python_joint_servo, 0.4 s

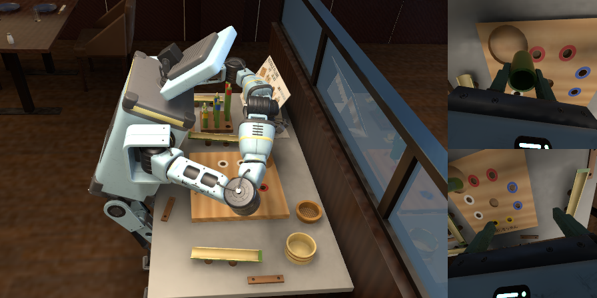R joints 113 42 -60 120 -75 115 -99, 390 -187 318, 0 0 -100, 0 -100 0, 110. L joints 113 22 -94 96 90 -86 60, 486 62 142, -1 -1 -100, -24 -97 1, 45. Torso joints 439. Base. Camera 169 -1192 1193, 9 76 -64, 100 -7 5
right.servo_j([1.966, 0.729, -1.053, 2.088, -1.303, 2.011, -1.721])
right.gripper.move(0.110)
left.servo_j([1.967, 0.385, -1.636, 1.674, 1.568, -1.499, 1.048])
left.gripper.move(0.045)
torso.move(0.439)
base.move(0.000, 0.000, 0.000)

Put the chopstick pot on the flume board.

right.servo_j([1.965, 0.729, -1.054, 2.089, -1.304, 2.010, -1.722])
left.servo_j([1.937, 0.270, -1.635, 1.841, 1.530, -1.499, 1.332])
left.gripper.move(0.035)
